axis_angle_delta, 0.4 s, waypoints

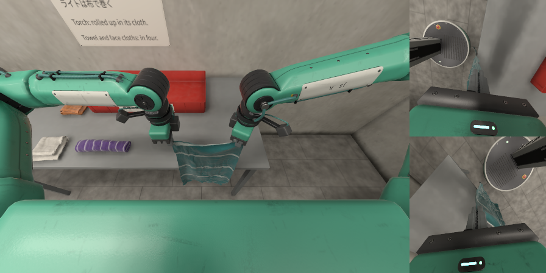R 380 -119 227, -1 0 -100, -87 48 1, 3. L 382 120 230, 0 0 -100, 100 1 0, 2. Base. Head 0 55. Camera 127 0 627, 57 0 -82, 0 -100 0

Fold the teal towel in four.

right position: 5.5 0.1 -3.5; rotation: -0.03 -0.06 -1.00 2.5; gripper: 0.4
left position: 5.5 0.0 -3.5; rotation: -0.32 -0.94 -0.11 0.3; gripper: 0.4
base: 0.0 0.0 0.0
